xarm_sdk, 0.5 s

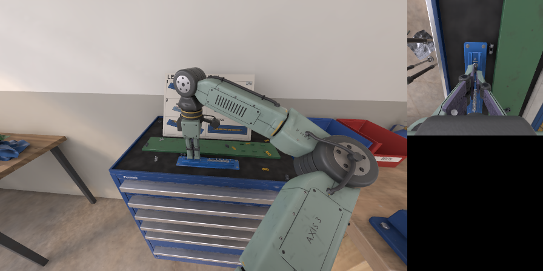R 625 44 42, -1 0 -100, 100 -6 -1, 2. Base. Head 1 32. Camera 245 2 361, 84 2 -54, 2 -100 0
arm.set_servo_cartesian([625.1, 44.2, 42.5, -179.5, -0.1, 86.6])
arm.set_gripper_position(17)
base.move(0.0, 0.0, 0.0)
head.move(1.1, 32.3)

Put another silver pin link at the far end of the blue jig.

arm.set_servo_cartesian([624.9, 43.9, 32.2, -179.5, -0.3, 86.9])
arm.set_gripper_position(0)
